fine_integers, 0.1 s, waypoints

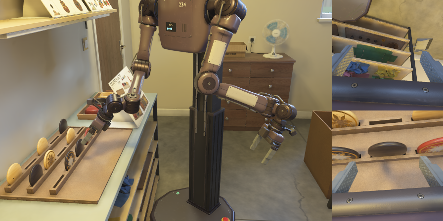R 519 -197 117, 39 -51 -77, -79 -61 1, 102. L 86 413 69, 35 -29 -89, 64 77 0, 110. Base. Camera 1117 862 696, -67 -64 -37, -68 73 -2
51916,-19675,11733,24163,-11893,8748,10193,8636,41273,6920,9151,25268,-2244,11000,0,0,0

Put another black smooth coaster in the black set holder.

54162,-22685,6008,24264,-11822,8809,10193,8663,41291,6908,9110,25297,-2233,11000,-7,-3,0
